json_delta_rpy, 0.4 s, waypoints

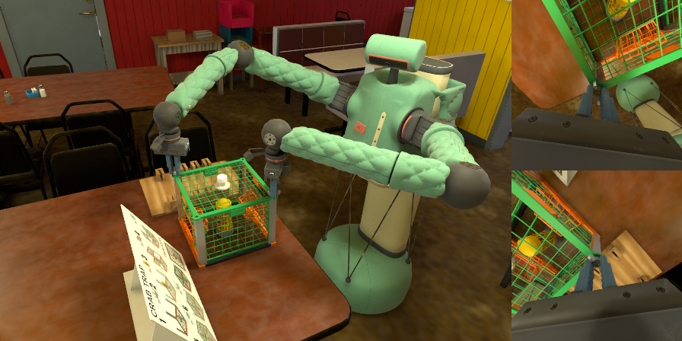R 970 -154 226, 0 1 -100, 75 -66 0, 14. L 752 143 224, 0 0 -100, -74 -67 0, 14. Camera 1337 916 903, -47 -71 -53, -84 55 0

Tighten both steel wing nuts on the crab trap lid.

{"right": {"position": {"x": 0.3, "y": 0.1, "z": 1.0}, "rotation": {"roll": -0.1, "pitch": 0.1, "yaw": -4.6}, "grip": 0.00}, "left": {"position": {"x": 0.4, "y": 0.2, "z": 0.2}, "rotation": {"roll": 0.0, "pitch": 0.1, "yaw": -4.7}, "grip": 0.00}}
